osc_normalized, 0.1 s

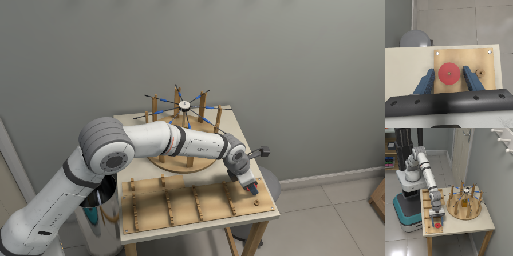R 776 -41 22, 46 -11 -88, -25 -97 -1, 58. Camera 235 -482 880, 40 61 -69, 87 -50 6

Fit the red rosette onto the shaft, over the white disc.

[0.004, -0.001, -0.001, 0.000, 0.000, 0.000, -0.05]
